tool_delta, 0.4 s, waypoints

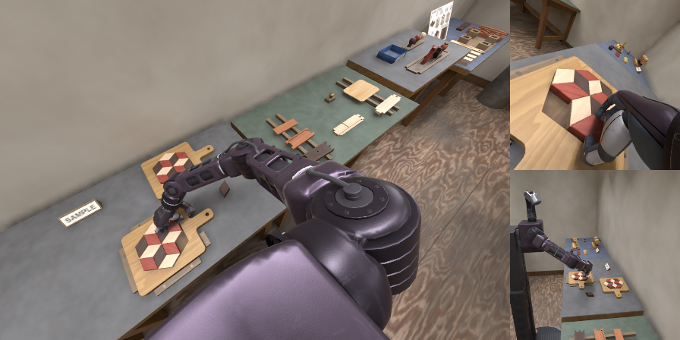R -300 672 184, 5 100 -6, -80 0 -61, 21, tips 13 16 91, 14 61 92, 5 38 53, -8 36 47, -18 35 43. Base. Head -40 57. Camera 704, 0 84 54, 100 0 0

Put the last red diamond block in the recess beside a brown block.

R500500502500500500485t500508497i501492497m500500500r500500500l500500500 B500500500 E500500
